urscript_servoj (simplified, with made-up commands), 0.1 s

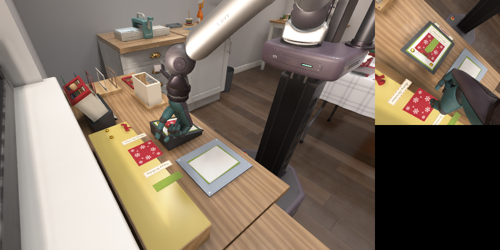R joints -19 65 -39 84 -126 -44 -39, 637 -64 100, 70 -1 -72, -72 1 -70, 14, tips 15 26 124, 15 66 125, 6 44 74, -10 40 66, -22 39 60. Torso joints 773. Base. Camera 855 337 486, -49 -63 -60, -79 62 0
servoj([-0.3381, 1.1258, -0.6730, 1.4620, -2.1924, -0.7596, -0.6864])
rq_move(219)
set_thumb([0.015, 0.026, 0.124])
set_index([0.015, 0.066, 0.125])
set_middle([0.006, 0.044, 0.074])
set_ring([-0.010, 0.040, 0.066])
set_little([-0.022, 0.039, 0.060])
set_torso([0.773])
set_base([0.000, 0.000, 0.0000])

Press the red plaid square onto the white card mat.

servoj([-0.3304, 1.1276, -0.6682, 1.4579, -2.1840, -0.7491, -0.6970])
rq_move(217)
set_thumb([0.014, 0.026, 0.124])
set_index([0.015, 0.067, 0.125])
set_middle([0.006, 0.043, 0.074])
set_little([-0.021, 0.039, 0.059])
set_base([0.000, 0.000, -0.0001])
